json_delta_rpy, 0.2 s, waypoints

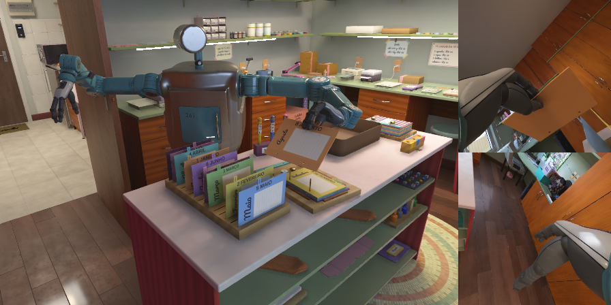R 432 -477 1049, 0 0 -100, 100 0 0, 96, tips 15 -12 123, 21 106 124, 4 106 125. L 605 467 1080, 70 -56 -44, -34 28 -90, 0, tips 16 -40 124, 22 -53 125, 4 -54 125. Base. Camera 1562 395 1385, -91 -17 -38, -17 99 -3

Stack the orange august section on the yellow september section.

{"left": {"position": {"x": -42.9, "y": 11.0, "z": -31.5}, "rotation": {"roll": -0.7, "pitch": -0.5, "yaw": -6.3}, "thumb": {"thumb_x": 1.6, "thumb_y": -11.0, "thumb_z": -4.0}, "index": {"index_x": -1.3, "index_y": 6.9, "index_z": -2.7}, "middle": {"middle_x": 0.1, "middle_y": 3.7, "middle_z": -1.7}}}
